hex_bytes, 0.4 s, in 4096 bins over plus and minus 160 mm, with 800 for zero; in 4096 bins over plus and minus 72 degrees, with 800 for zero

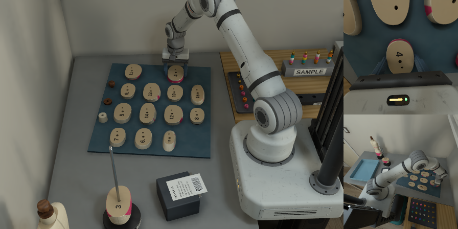R 13 1133 1423, 0 100 0, -100 0 7, 72. Base. Camera 1153, 0 70 72, 100 0 0

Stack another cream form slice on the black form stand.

94686F57D8007FD76A609800800800
